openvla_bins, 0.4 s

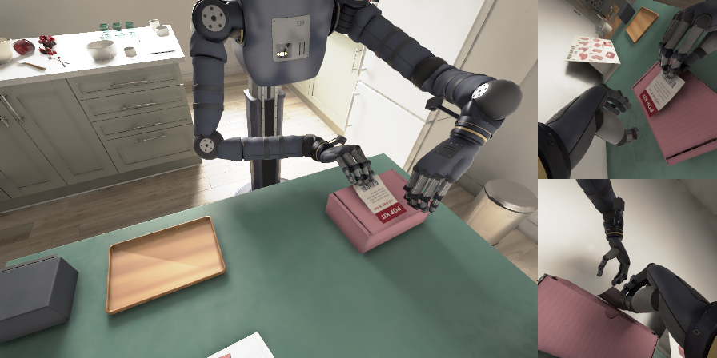R 247 1 644, 46 82 -35, 17 -47 -87, 0, tips 15 42 124, 21 54 125, 5 52 125, -12 50 121, -27 50 109. L 336 40 555, 7 84 54, 90 -29 34, 40, tips 15 -19 124, 21 -74 125, 4 -74 125, -13 -75 122, -28 -77 109. Base. Camera 1419, 0 -72 -70

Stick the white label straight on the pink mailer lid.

127 128 128 128 128 128 0 128 128 128 128 128 128 128 128 128 128 128 128 128 128 128 128 128 128 128 128 128 106 128 128 128 128 128 128 128 128 128 128 128 128 128 128 128 128 128 128
